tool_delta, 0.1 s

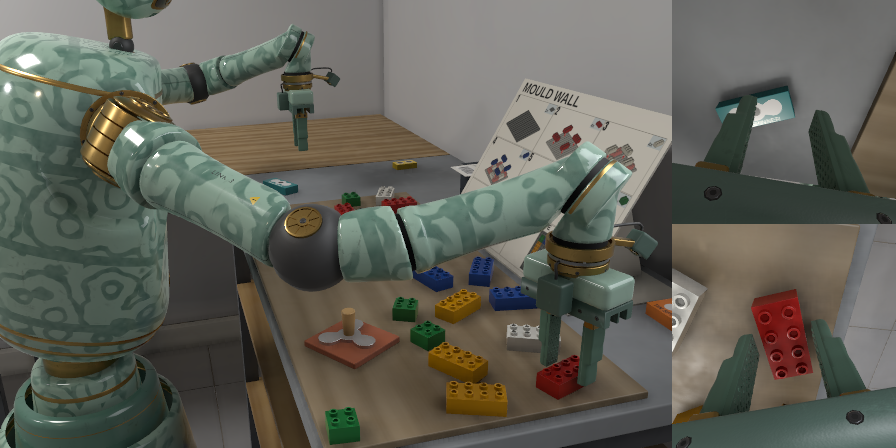R 248 422 679, -1 100 -1, 56 0 -83, 41. L -90 348 1497, 1 100 -1, 22 -1 -97, 41. Base. Camera 459, -1 34 94, 100 3 0

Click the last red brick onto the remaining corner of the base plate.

R499500505500500500500 L500500500 B500500500
